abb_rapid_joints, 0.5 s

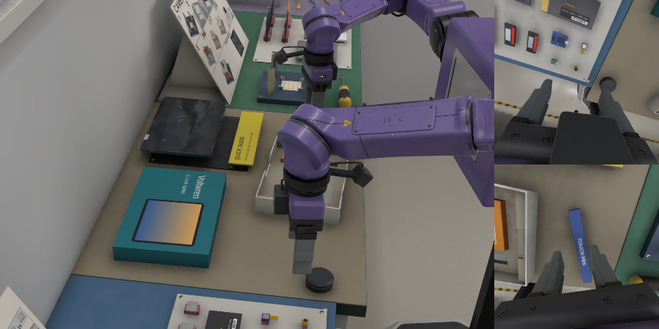R joints 169 92 9 134 53 109 4, 360 -323 76, 1 1 -100, 10 -100 -1, 41. L joints 153 44 23 101 -27 -86 47, 496 322 182, 0 0 -100, -6 -100 0, 74. Torso joints 680. Base. Camera 675 1182 919, -9 -83 -55, -100 9 3
T_ROB_R: MoveAbsJ [169.4,91.6,9.0,134.4,52.9,108.7,3.7], vmax, fine, tool0;
T_ROB_R: g_MoveTo 41.4;
T_ROB_L: MoveAbsJ [152.8,44.3,22.8,101.3,-26.8,-85.9,46.8], vmax, fine, tool0;
T_ROB_L: g_MoveTo 74.0;
Set_torso [679.5];
Set_base [0.0,0.0,0.0];

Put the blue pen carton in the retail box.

T_ROB_R: MoveAbsJ [162.6,96.5,12.6,134.2,46.2,110.7,1.0], vmax, fine, tool0;
T_ROB_L: MoveAbsJ [152.8,44.2,22.8,101.3,-26.9,-85.9,46.8], vmax, fine, tool0;
